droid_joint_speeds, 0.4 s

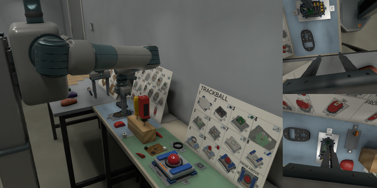R joints 82 -13 -113 81 85 -68 97, 474 200 33, 0 0 -100, 0 -100 0, 5. L joints 71 78 -97 126 -109 72 -36, 410 427 72, 0 0 -100, -100 -4 0, 76. Torso joints 776. Base. Camera -13 -1050 656, 41 84 -36, 89 -45 -3

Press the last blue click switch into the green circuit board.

[-0.02, -0.01, -0.01, -0.03, -0.01, 0.01, -0.02, 1.00, 0.00, 0.00, 0.00, -0.01, 0.00, 0.00, -0.01, 0.41, 0.000, 0.000, 0.000, 0.000]
